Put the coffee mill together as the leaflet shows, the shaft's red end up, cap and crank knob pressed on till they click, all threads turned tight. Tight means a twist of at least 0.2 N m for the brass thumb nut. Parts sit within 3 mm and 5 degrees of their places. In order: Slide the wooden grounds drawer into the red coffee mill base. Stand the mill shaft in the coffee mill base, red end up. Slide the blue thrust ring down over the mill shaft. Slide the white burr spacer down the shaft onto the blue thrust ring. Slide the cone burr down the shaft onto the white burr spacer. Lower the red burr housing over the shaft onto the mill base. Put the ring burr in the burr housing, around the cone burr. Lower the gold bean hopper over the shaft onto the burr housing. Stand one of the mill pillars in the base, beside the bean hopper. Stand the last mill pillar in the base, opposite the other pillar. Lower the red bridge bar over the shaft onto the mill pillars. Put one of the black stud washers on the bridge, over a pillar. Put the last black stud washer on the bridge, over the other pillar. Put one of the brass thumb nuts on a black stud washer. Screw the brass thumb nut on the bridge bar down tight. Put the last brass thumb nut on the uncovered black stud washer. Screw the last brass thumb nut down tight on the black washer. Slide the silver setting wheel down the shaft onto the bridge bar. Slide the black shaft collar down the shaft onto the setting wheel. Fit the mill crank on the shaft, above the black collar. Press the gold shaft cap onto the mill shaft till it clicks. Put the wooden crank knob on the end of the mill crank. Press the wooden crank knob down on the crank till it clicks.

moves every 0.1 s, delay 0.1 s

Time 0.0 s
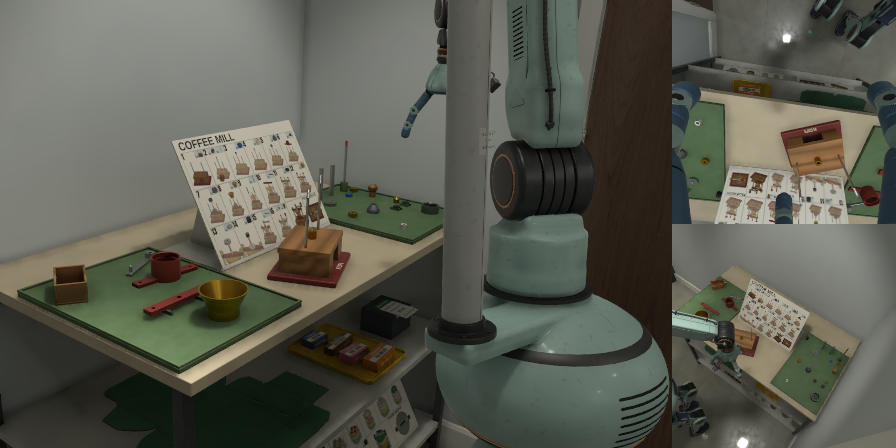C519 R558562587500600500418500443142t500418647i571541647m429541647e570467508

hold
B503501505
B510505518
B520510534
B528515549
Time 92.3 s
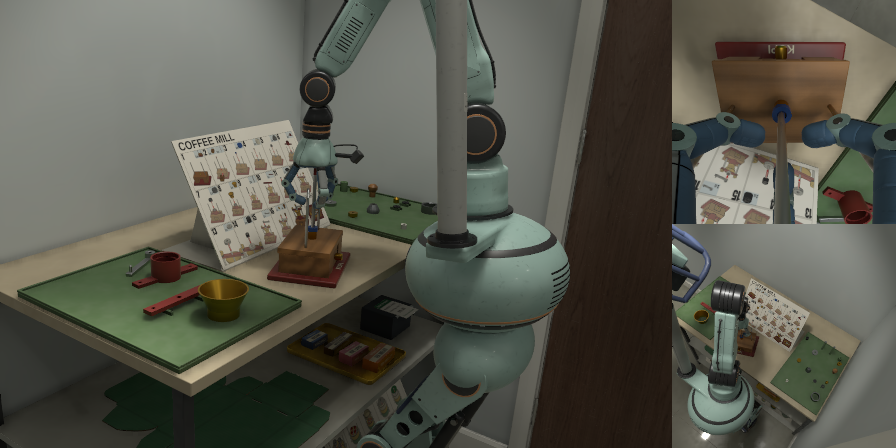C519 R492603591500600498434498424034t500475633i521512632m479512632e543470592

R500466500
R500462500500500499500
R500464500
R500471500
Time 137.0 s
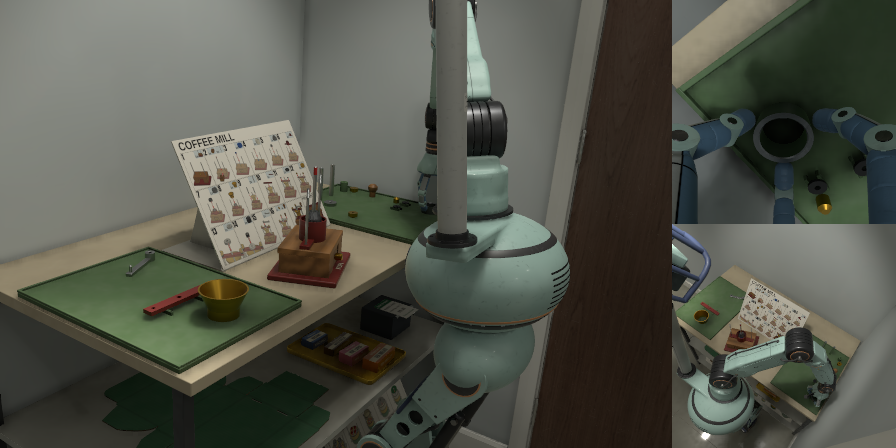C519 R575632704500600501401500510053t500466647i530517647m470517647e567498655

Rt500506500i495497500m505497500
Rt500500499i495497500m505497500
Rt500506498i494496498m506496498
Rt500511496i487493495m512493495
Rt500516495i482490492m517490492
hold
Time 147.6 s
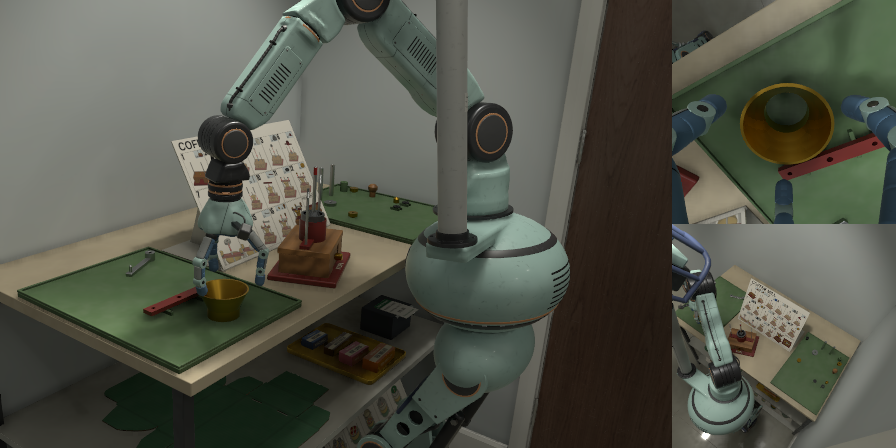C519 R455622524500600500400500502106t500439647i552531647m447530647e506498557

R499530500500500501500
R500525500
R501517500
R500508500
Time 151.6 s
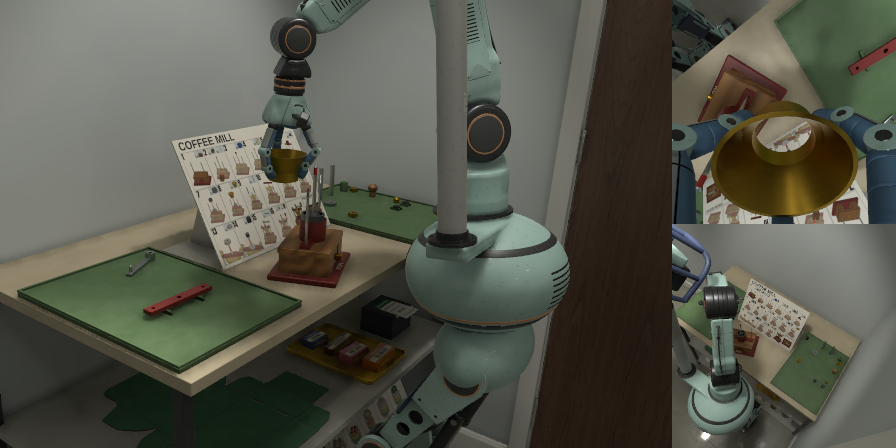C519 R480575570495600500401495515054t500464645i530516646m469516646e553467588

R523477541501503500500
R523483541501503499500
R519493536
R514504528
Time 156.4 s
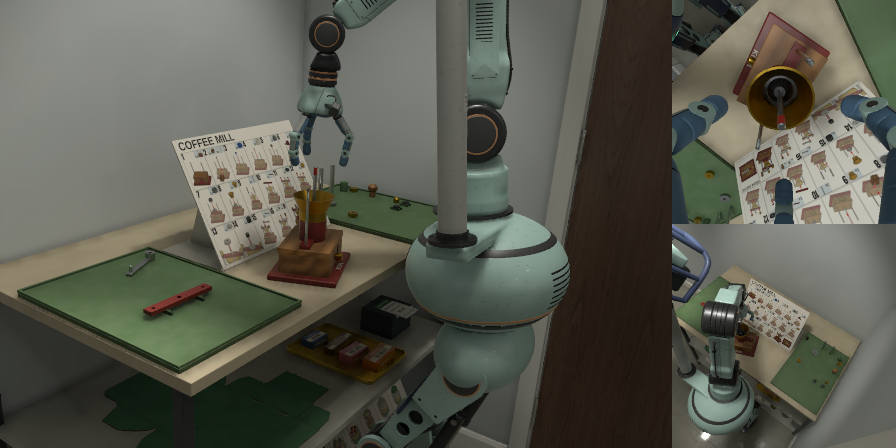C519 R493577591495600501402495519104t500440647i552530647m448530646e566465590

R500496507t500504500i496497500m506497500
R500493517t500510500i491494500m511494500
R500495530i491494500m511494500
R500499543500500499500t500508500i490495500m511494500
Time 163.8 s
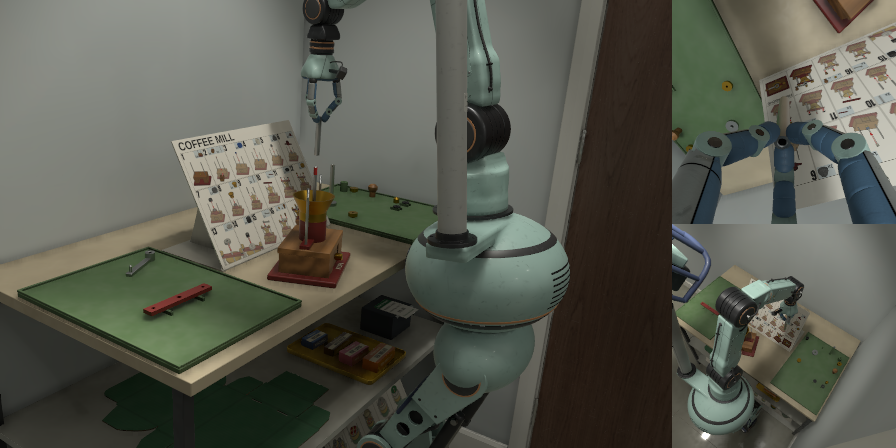C519 R492564647500600502400500491008t500487647i510505646m489507646e556467595

R497485448499494500500
R497485447499494499500
R497486447499494499500
R498487447499494500500
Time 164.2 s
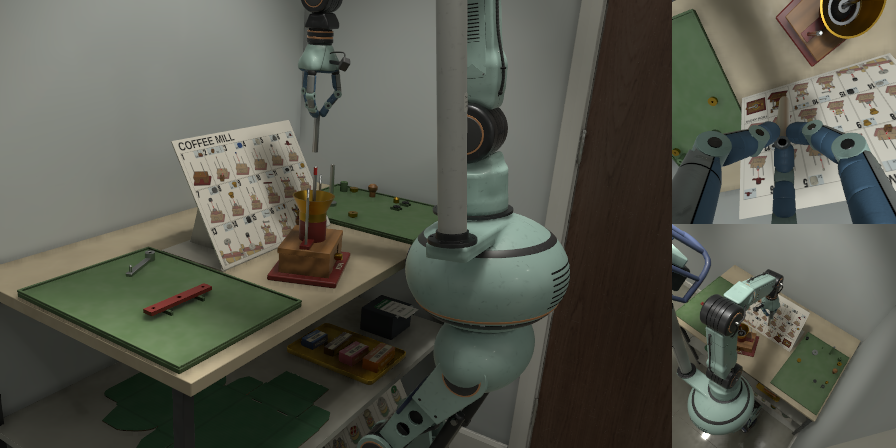C519 R492557624500600502402501482008t500487647i510505646m489507646e566465589

R498489447499494500500
R498490446499494500500
R497493446499494500500
R497496445499494500500
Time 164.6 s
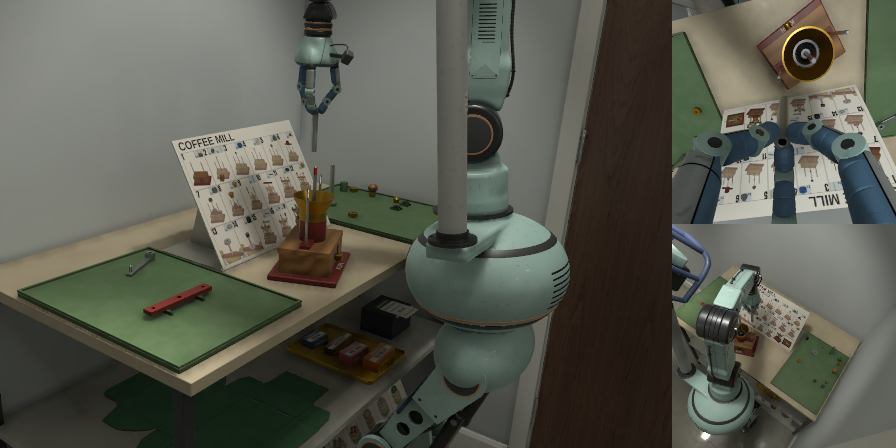C519 R491553601500600502404501474008t500487647i510505646m489507646e573465589

R497502449499496500500
R498509455499497500500
R498519466
R499525478498499500500i490492494m511492493
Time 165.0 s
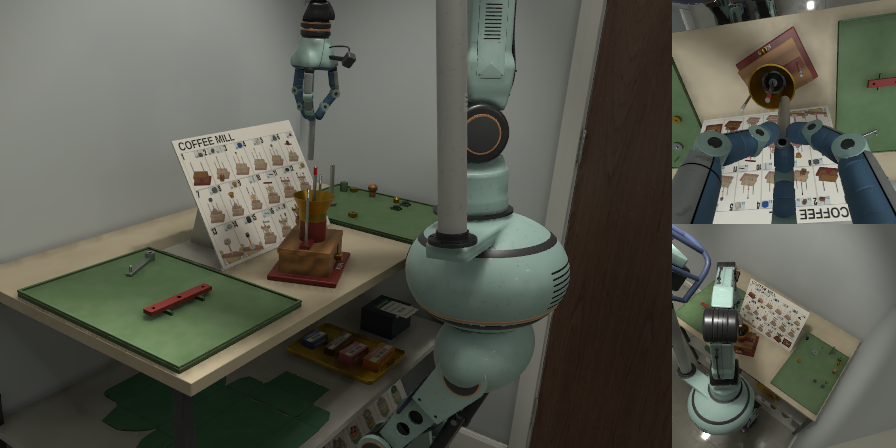C519 R490555580500600503405501468008t500487647i510505646m489507646e570465591

R499523489
R499516496
R500509499
hold
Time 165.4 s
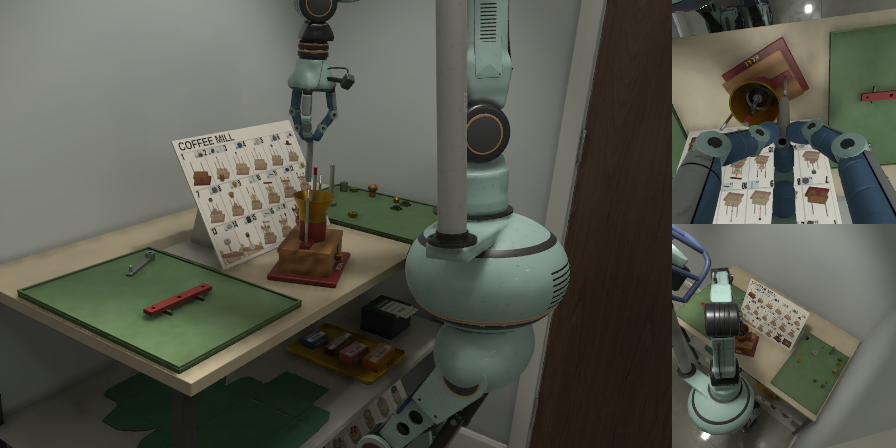C519 R490564576500600501405501468008t500487647i510505647m489506646e566465591

hold
hold
R500502500499500499500
R500505500
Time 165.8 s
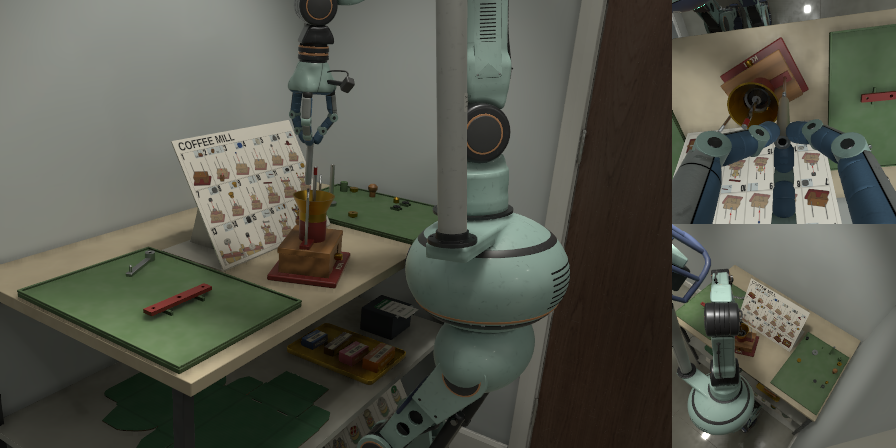C519 R490564576500600501405500468008t500487647i510505647m489506646e566465591

R499506500
R499505500
R500504500
R500503500
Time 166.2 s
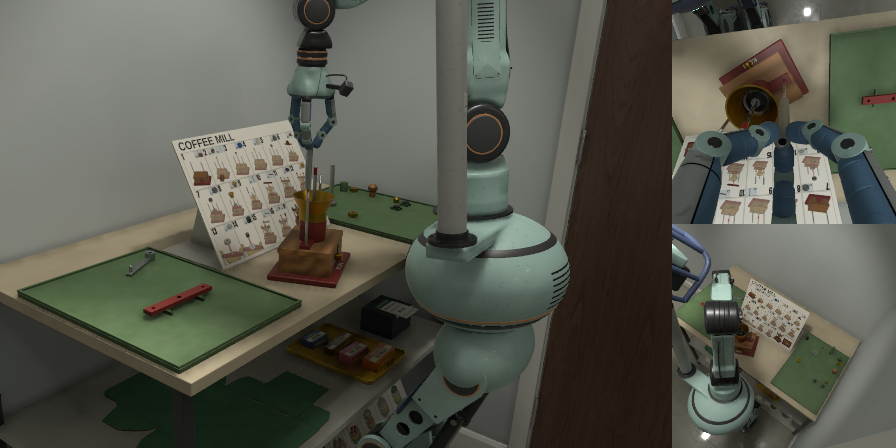C519 R490567576501600500405501468008t500487647i510505647m489506646e565465590

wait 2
R500500500
hold
R500501500
R500507500
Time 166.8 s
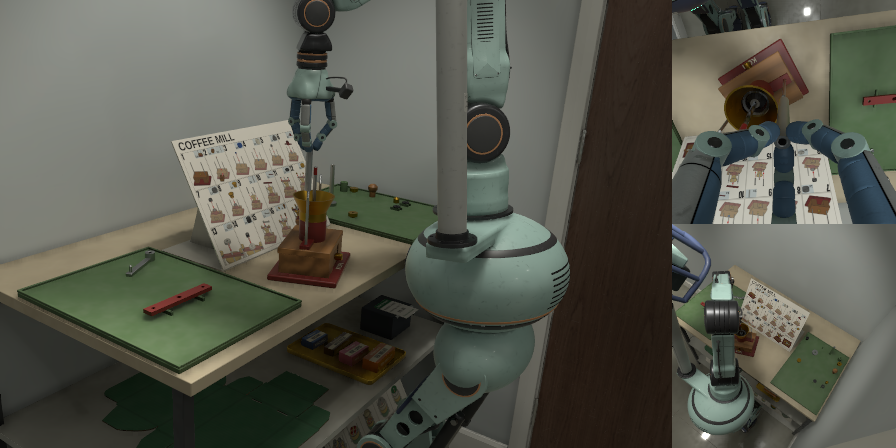C519 R490567576501600500405501468008t500487647i510505647m489506646e564465590

R500514500
R500521500
R500524500
R500525500
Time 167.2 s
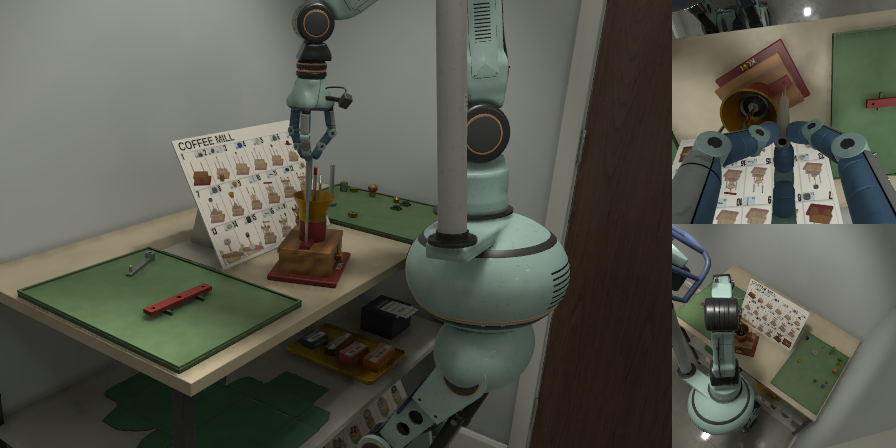C519 R489575576501600500405501468008t500487647i510505647m489506646e559466590

R501526500
R500526500
R500526500
R500526500
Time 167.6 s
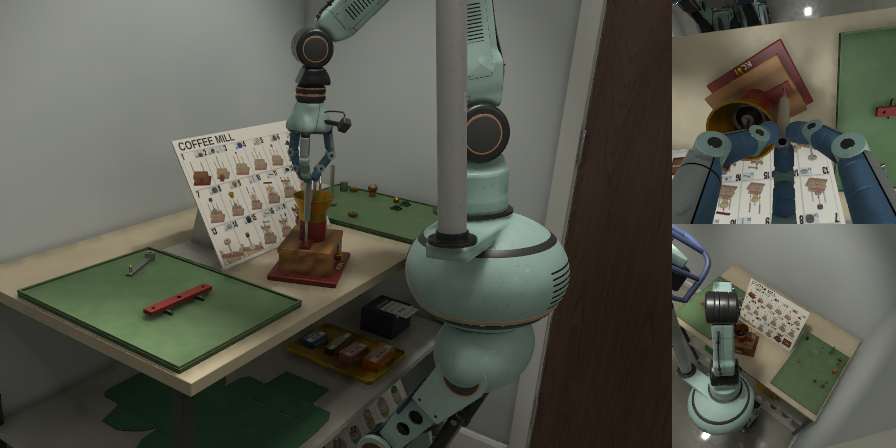C519 R489586576501600500405501468008t500487647i510505647m489506646e551467588

R500524500
R500519500t500511494i489493494
R500513500
R500506500
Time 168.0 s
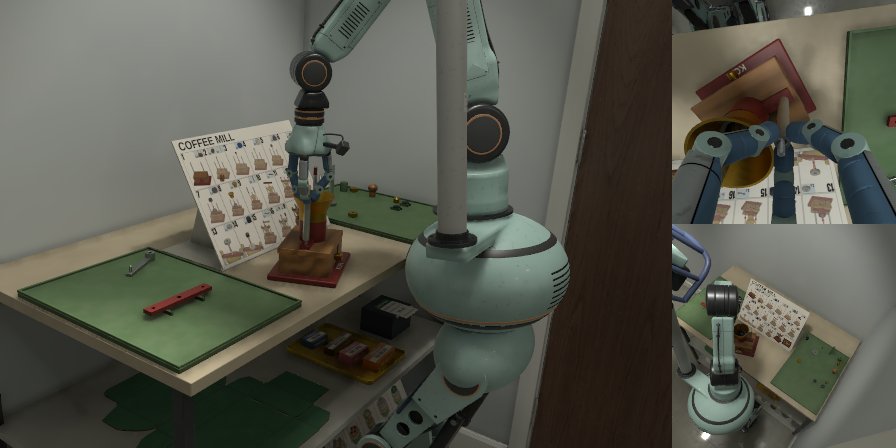C519 R489596576501600500405501468008t500488646i510505647m489506646e544469587

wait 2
R500500500t500508496i492495495m508494495
Rt500503499i497498499m503498499
Rt500499500i501500500m499501500
Rt500497500i503501500m497502500
Rt500495500i504502500m496502500
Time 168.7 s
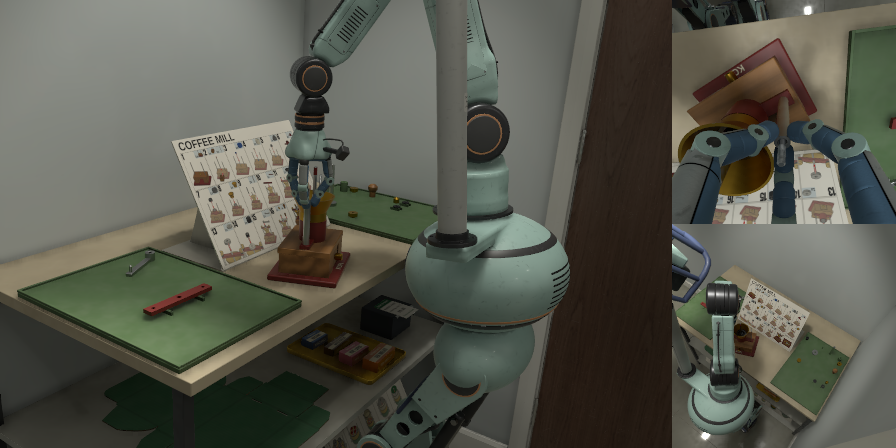C519 R489597576501600500405501468012t500485647i511506647m487507647e544469587

Rt500493500i508505500m494503500
Rt500496500i506504500m496502500
Ri503502500m498501500
R500499500
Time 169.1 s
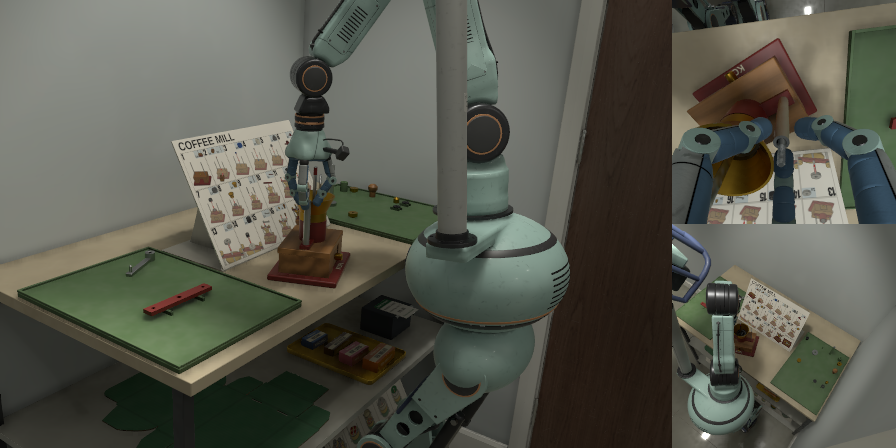C519 R489597576501600500405501468024t500480647i518510647m483510647e544469587

R500493500
R500486500
R500479500
R501477500
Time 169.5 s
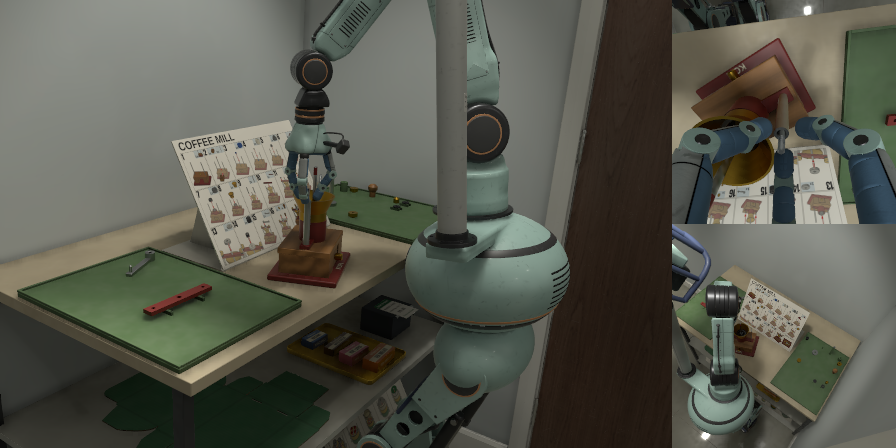C519 R489591576501600500405501468024t500480647i517510647m483510647e549468588

R500481500
R500487500
R500494500500500499500
R500498500
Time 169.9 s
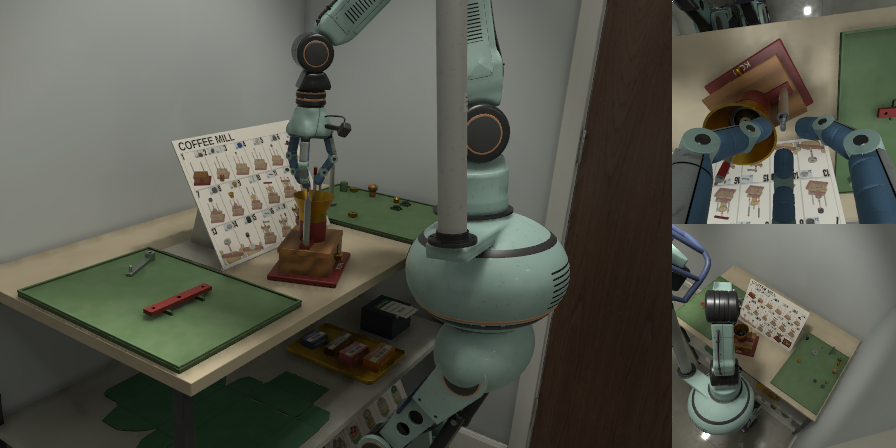C519 R490585576501600500405501468024t500480647i517510647m483510647e554467589

hold
hold
R500491503t500496500i503502500m497502500
R500482508
R501476521m497502500
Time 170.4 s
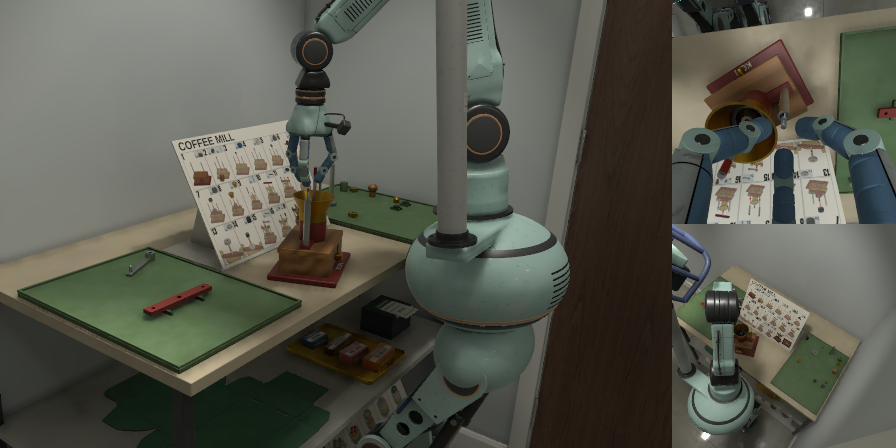C519 R490582577501600500405501467027t500478647i519510647m482511647e557466589

R503474534
R504478544500499500500
R504484550
R504490554
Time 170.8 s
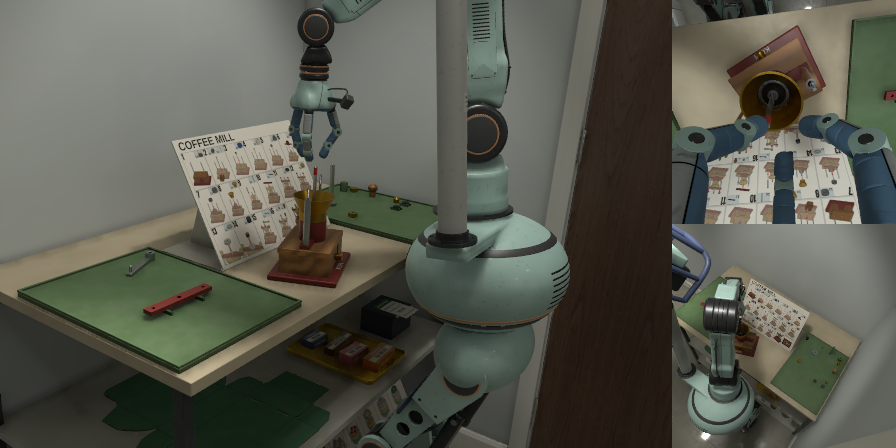C519 R491572592501600499406501467032t500476647i520512647m479512647e565465590

R504494555501499500500
R504496555
R505498555501499500500
R505501554
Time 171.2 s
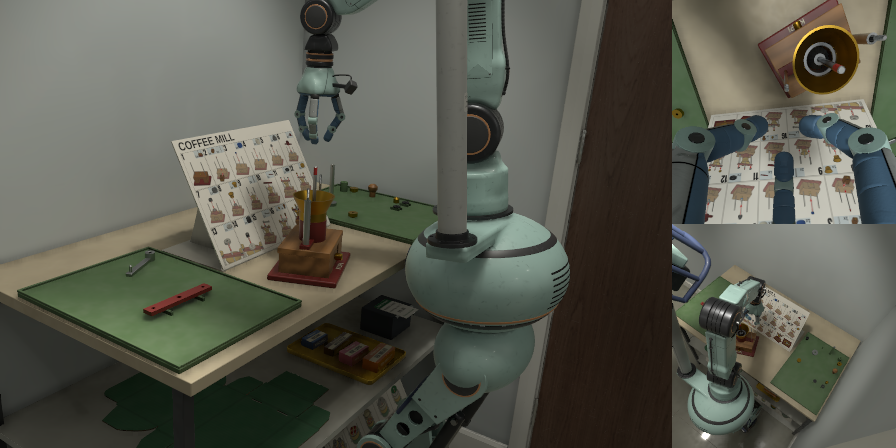C519 R493569619500600499406500465032t500476647i520512647m479512647e563465590

R505503556501499499500
R504504555
R504505555502499500500
R505507554
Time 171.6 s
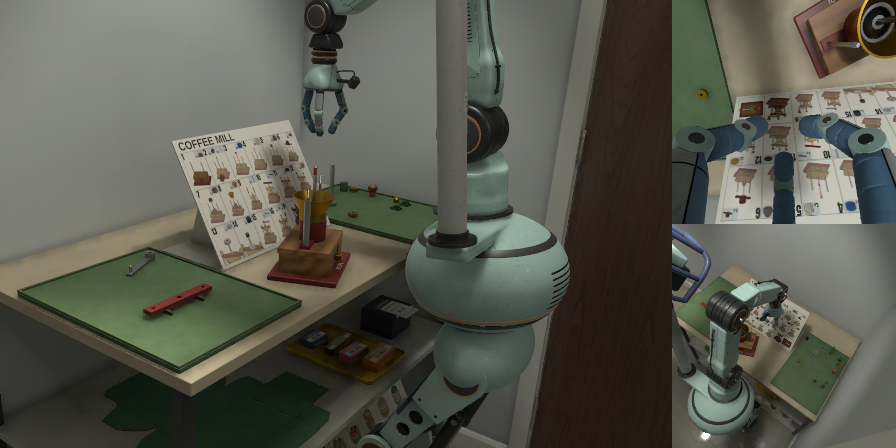C519 R495570640501600499407500464032t500476647i520512647m479512647e555467596

R505508555501499500500
R504509554501499500500
R504511555501499500500
R505512553501499500500
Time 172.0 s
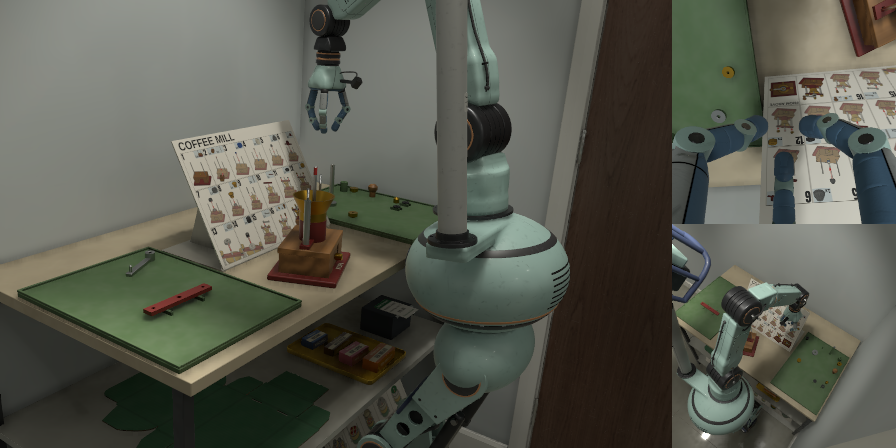C519 R497573664500600499407500463032t500476647i520512647m479512647e547472609

R505513554
R505514553501499500500
R504515554
R504516554502499501500
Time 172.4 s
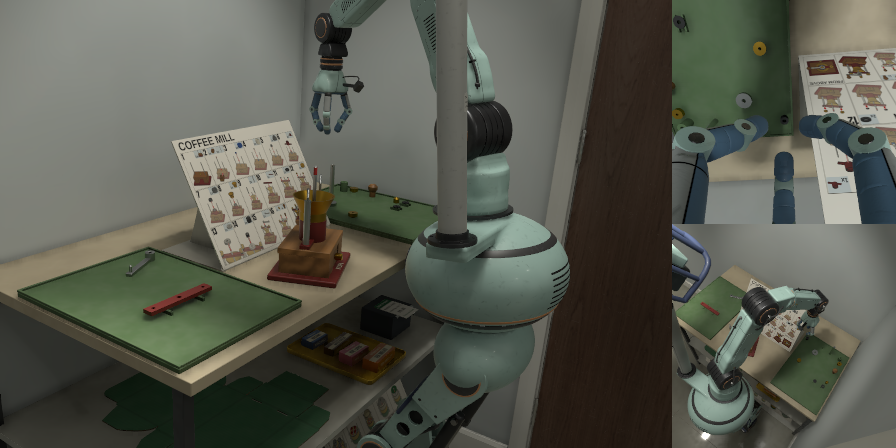C519 R500579690500600499408500462032t500476647i520512647m479512647e541480625

R504518552
R504520551501499500500
R504522551
R504524550501499500500
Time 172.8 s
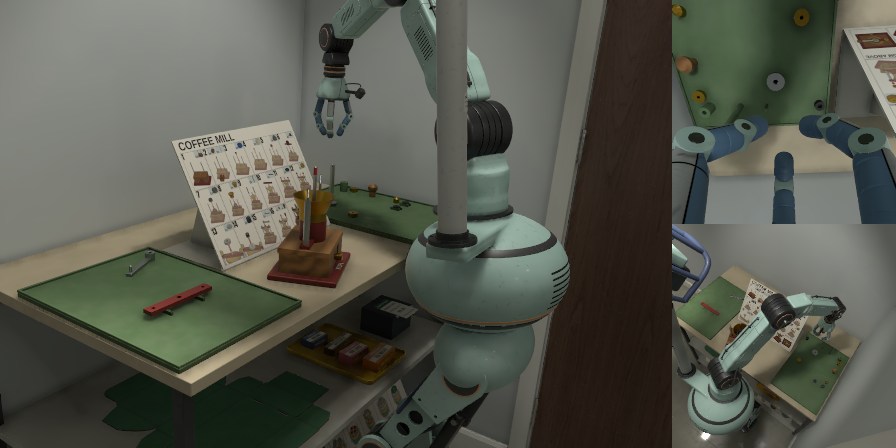C519 R502587713500600499408500460032t500476647i520512647m479512647e537493641

R504526546
R503527539
R502527531
R501522520
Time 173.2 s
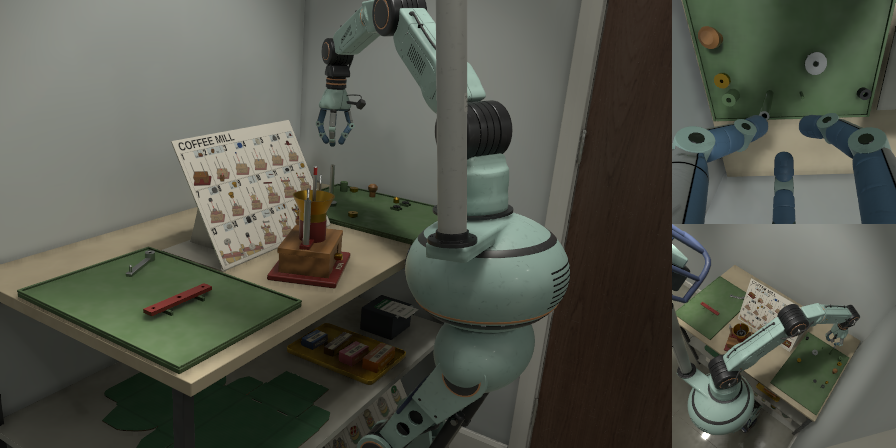C519 R503596729500600499409500460032t500476647i520512647m479512647e536509655

R501517510
R500509503
R500503501
hold
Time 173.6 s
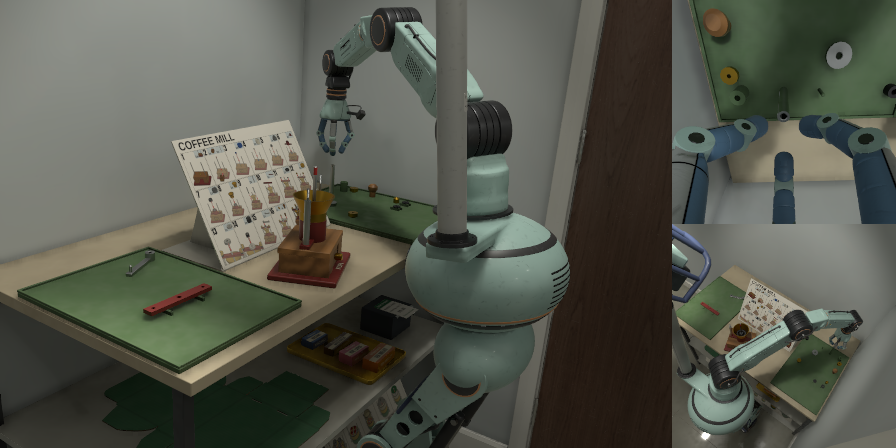C519 R503602733500600500409500460032t500476647i520512647m479512647e536513657

hold
R500507500
R500515500500499500500
R500520500
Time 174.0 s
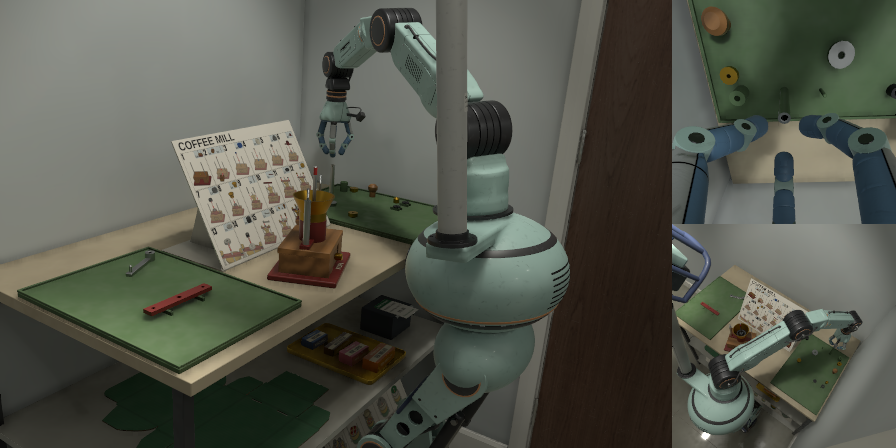C519 R503605733500600500409500459032t500476647i520512647m479512647e535515658

R500521500
R500518500
R500513500
R500506500
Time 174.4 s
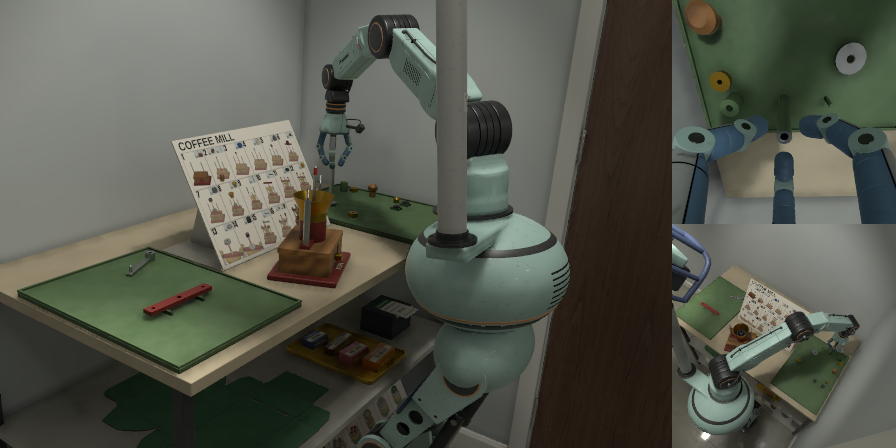C519 R503613733500600500409500459032t500476647i520512647m479512647e535518659

hold
hold
R500500500t500505500i495497500m504498500
hold
Rt500505500i495497500m504497500
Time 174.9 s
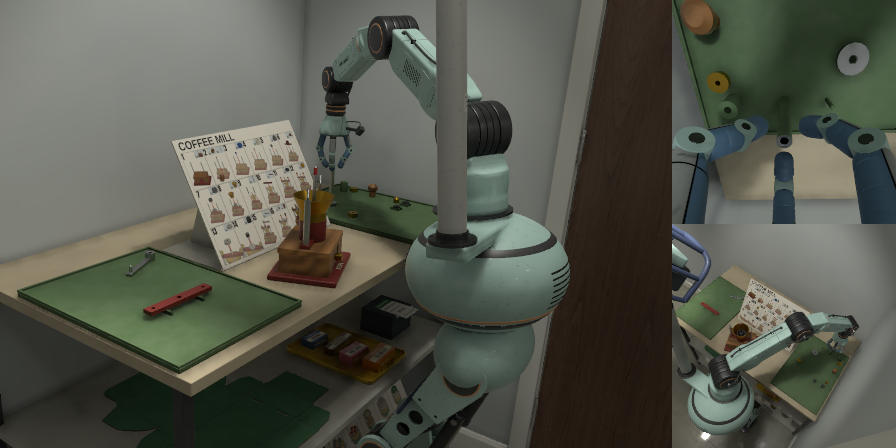C519 R503614733500600500409500459025t500479647i517510647m482511647e535518659

Rt500505500i495497500m504497500
Rt500505500i495497500m504497500
Rt500505500i495497500m505498500
Rt500505500i494497499m505498500
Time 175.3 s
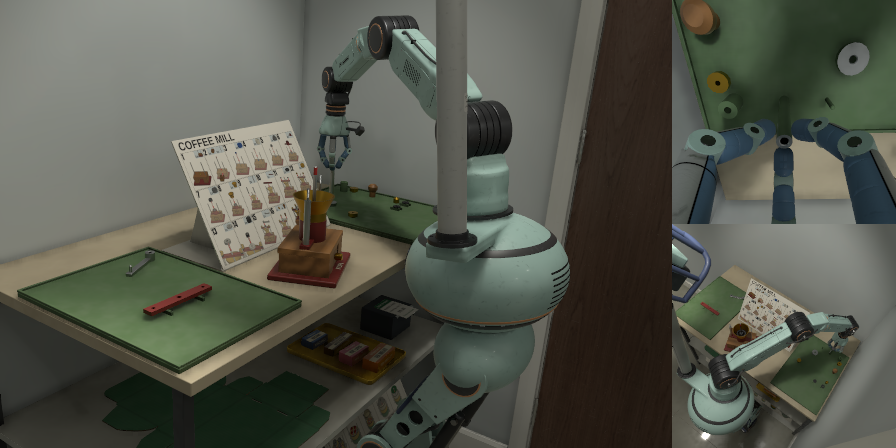C519 R503614733500600500409500459015t500485647i513507647m486508647e535518659

Rt500505500i494497499m505498500
Rt500502499i497498498m502498499
Rt500505497i492495496m507496496
Rt500509495i488493492m512493492
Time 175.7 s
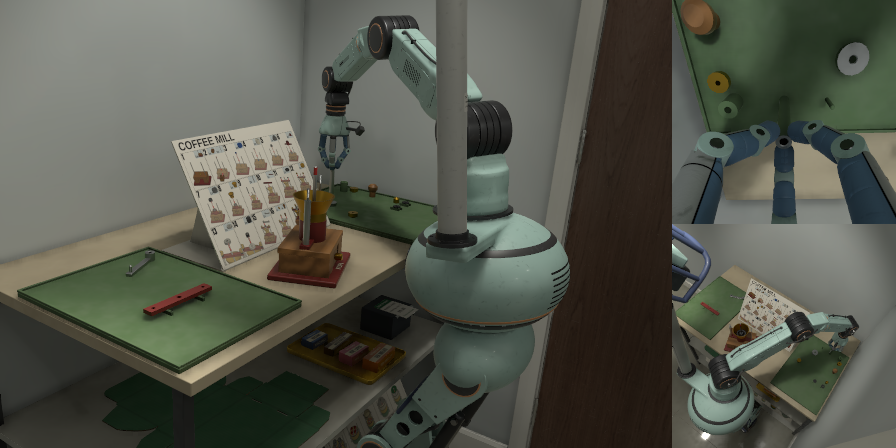C519 R503613733500600500409500459010t500487647i510506647m488507647e535518659

Rt500510494i487492491m513493492
Rt500510495i487492492
Rm511494493
hold
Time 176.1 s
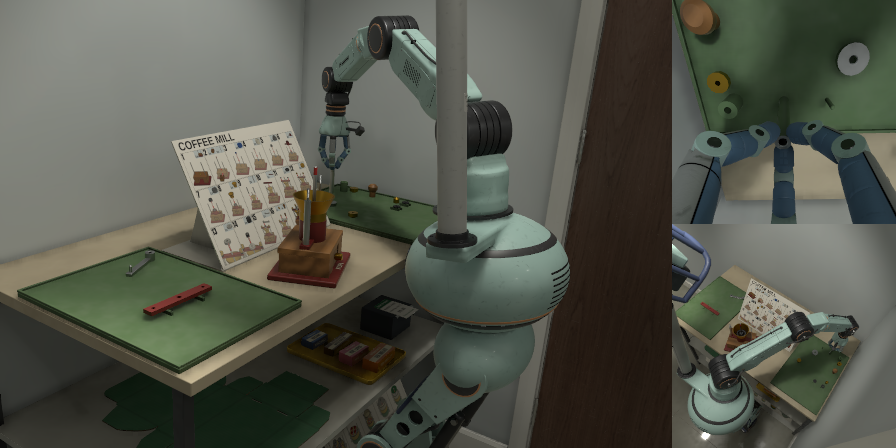C519 R503614733500600500409500459009t500487646i509506647m489506646e535518659

Ri488492493
hold
R500498500
R500490500
R500480500
R500469499
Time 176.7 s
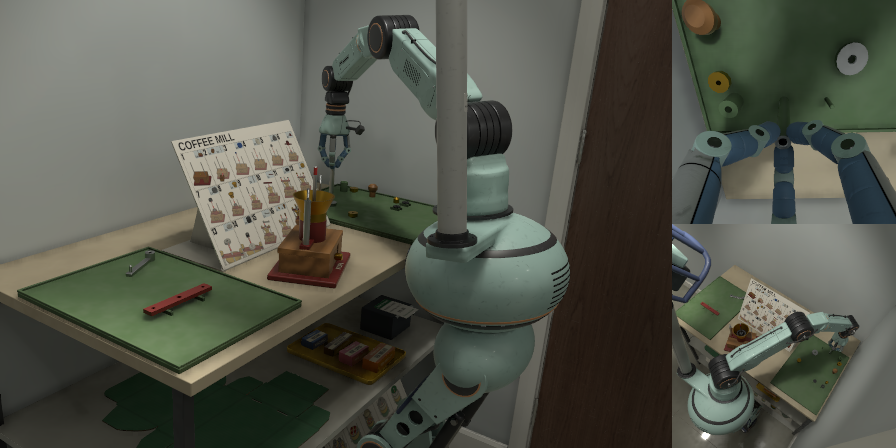C519 R503611733500600500409500459009t500487646i510506647m489506646e535516658

R499462497
R499460488500498500500
R499462475500496500500
R498467464500493500500
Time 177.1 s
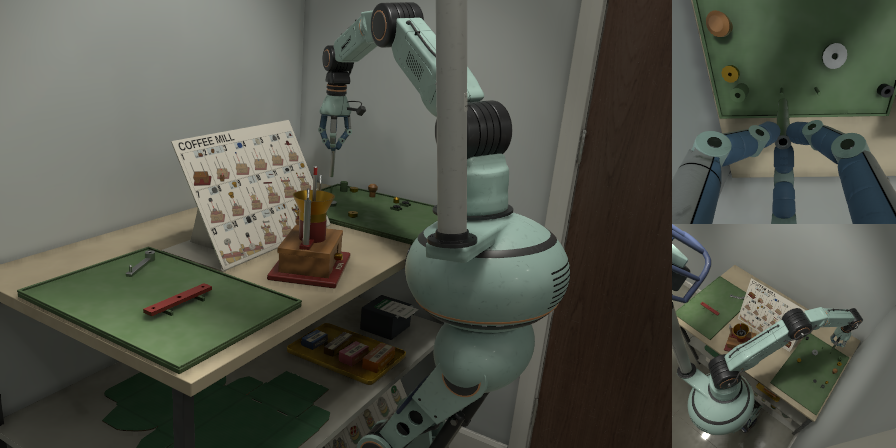C519 R503595729500600501410500457009t500487646i510506647m489506646e537504651

R497471456499490500500
R497476452499488500500
R497478450499487500500
R497480449499487500500
